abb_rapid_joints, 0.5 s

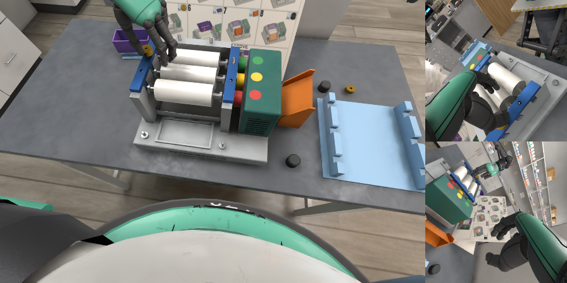R joints 91 87 -71 110 132 -57 -74, 472 -273 1124, 46 20 -86, 10 96 27, 33, tips 15 23 125, 23 71 125, 6 71 125, -10 40 66, -22 39 60. L joints 79 60 -67 99 119 -88 -71, 427 197 1007, -1 0 -100, 34 94 0, 50, tips 21 -19 124, 24 -84 126, 6 -84 125, -10 -40 66, -21 -39 59. Torso joints 266. Base. Head 9 60. Camera 105 9 1297, 41 8 -91, 15 -99 -2
T_ROB_R: MoveAbsJ [90.7,87.2,-70.8,109.8,131.8,-57.4,-73.7], vmax, fine, tool0;
T_ROB_R: g_MoveTo 33.2;
T_ROB_R: Set_thumb [14.6,22.8,124.6];
T_ROB_R: Set_index [23.4,70.9,125.2];
T_ROB_R: Set_middle [6.4,71.2,125.0];
T_ROB_R: Set_ring [-10.1,40.1,65.8];
T_ROB_R: Set_little [-21.6,38.7,59.8];
T_ROB_L: MoveAbsJ [79.5,60.5,-67.3,99.4,119.0,-88.0,-70.8], vmax, fine, tool0;
T_ROB_L: g_MoveTo 50.3;
T_ROB_L: Set_thumb [20.6,-19.0,123.9];
T_ROB_L: Set_index [23.6,-84.0,125.6];
T_ROB_L: Set_middle [6.4,-84.5,125.4];
T_ROB_L: Set_ring [-9.6,-39.8,65.7];
T_ROB_L: Set_little [-21.3,-39.0,59.3];
Set_torso [266.4];
Set_base [0.0,0.0,0.0];
Set_head [8.7,60.0];

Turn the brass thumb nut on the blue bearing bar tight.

T_ROB_R: MoveAbsJ [90.8,87.2,-70.8,109.8,131.7,-57.4,-73.6], vmax, fine, tool0;
T_ROB_R: g_MoveTo 33.1;
T_ROB_R: Set_thumb [14.5,22.9,124.6];
T_ROB_R: Set_index [23.4,70.8,125.2];
T_ROB_R: Set_middle [6.4,71.2,125.1];
T_ROB_R: Set_ring [-10.1,40.2,65.4];
T_ROB_R: Set_little [-21.4,38.7,59.9];
T_ROB_L: MoveAbsJ [81.5,59.2,-69.4,95.2,119.5,-88.9,-73.0], vmax, fine, tool0;
T_ROB_L: g_MoveTo 60.5;
T_ROB_L: Set_thumb [15.1,-9.2,124.7];
T_ROB_L: Set_index [23.6,-84.7,125.5];
T_ROB_L: Set_middle [6.4,-84.7,125.3];
T_ROB_L: Set_ring [-10.4,-40.2,65.3];
T_ROB_L: Set_little [-20.5,-38.6,59.1];
Set_base [0.2,0.4,0.0];
